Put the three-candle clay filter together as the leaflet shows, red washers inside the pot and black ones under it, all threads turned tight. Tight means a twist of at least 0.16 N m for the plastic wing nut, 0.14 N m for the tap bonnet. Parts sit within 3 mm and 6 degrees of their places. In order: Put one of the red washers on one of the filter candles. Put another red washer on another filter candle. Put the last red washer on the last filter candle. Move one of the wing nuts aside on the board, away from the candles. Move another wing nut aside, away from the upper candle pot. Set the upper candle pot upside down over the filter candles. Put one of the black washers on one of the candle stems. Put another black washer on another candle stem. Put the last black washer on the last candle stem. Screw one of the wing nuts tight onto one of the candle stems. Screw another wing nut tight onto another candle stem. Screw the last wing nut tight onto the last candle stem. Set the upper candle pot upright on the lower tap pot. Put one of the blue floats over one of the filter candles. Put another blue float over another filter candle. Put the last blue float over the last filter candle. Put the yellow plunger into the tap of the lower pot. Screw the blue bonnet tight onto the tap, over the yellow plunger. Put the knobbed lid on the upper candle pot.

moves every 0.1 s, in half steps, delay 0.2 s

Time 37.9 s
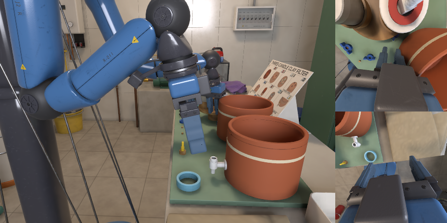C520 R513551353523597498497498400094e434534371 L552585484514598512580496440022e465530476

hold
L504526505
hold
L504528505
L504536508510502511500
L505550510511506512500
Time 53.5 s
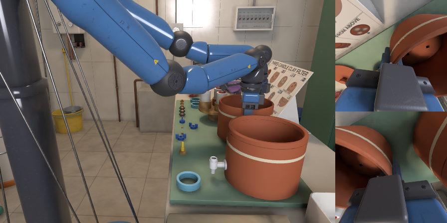C520 R569582436500600500476500403011e499529399 L592582477500600500431500428011e513512477

R498484499 L497484498
R498470499496496495500 L494470498498498496500
R496458499495494490500 L490456501495494490500
R492454497492490483500 L479452503494490484500
R492454497490486479500 L473454504490486479500
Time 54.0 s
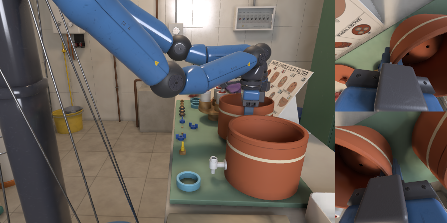C520 R570579436503600498477499403011e498530399 L592579477503600498432500427011e510515477

R492458497488484475500 L470458506488484475500
R492456497490484472500 L468454505490484472500
R491458499490484472500 L466456504490484472500
R491462496490484472500 L466462504490484472500
R491470496491484470500 L465468503491484470500
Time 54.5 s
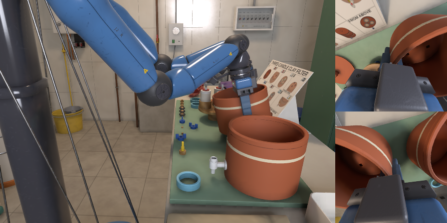C520 R569568435527596490490493401011e490536399 L585568479527596490443507418011e494533479

R489472498492484468500 L465472503492484468500
R489476498492484468500 L463476502494484470500
R489478498494484470500 L463478502494484470500
R489482498494484470500 L462482499495484471500
R489484498496484469500 L462484499496484469500
